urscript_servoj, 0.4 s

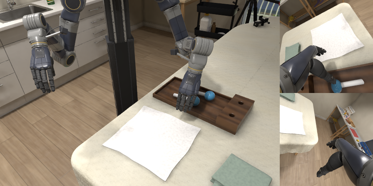R joints 96 25 -55 129 43 -104 -12, 343 -355 241, 0 0 -100, 100 0 0, 96, tips 15 -12 123, 21 106 124, 4 106 125, -13 107 122, -28 104 102. L joints 33 31 -41 89 36 -97 -22, 464 174 120, -32 10 -94, -72 63 31, 96, tips 15 12 123, 21 -106 124, 4 -106 125, -13 -107 122, -28 -104 102. Torso joints 707. Base. Camera 1160 -173 717, -78 17 -60, 25 97 -5
servoj([1.6831, 0.4318, -0.9656, 2.2564, 0.7555, -1.8083, -0.2113]) # right
rq_move(0) # right
set_thumb([0.015, -0.012, 0.123]) # right
set_index([0.021, 0.106, 0.124]) # right
set_middle([0.004, 0.106, 0.125]) # right
set_ring([-0.013, 0.107, 0.122]) # right
set_little([-0.028, 0.104, 0.102]) # right
servoj([0.5776, 0.5370, -0.7085, 1.5463, 0.6311, -1.7001, -0.3910]) # left
rq_move(0) # left
set_thumb([0.015, 0.012, 0.123]) # left
set_index([0.021, -0.106, 0.124]) # left
set_middle([0.004, -0.106, 0.125]) # left
set_ring([-0.013, -0.107, 0.122]) # left
set_little([-0.028, -0.104, 0.102]) # left
set_torso([0.707])
set_base([0.000, 0.000, 0.0000])

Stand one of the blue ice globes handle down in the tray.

servoj([1.6834, 0.4309, -0.9667, 2.2562, 0.7537, -1.8076, -0.2122]) # right
servoj([0.8869, 0.5346, -0.8397, 1.5303, 0.8764, -1.6994, -0.6588]) # left
set_base([0.000, 0.000, -0.0001])
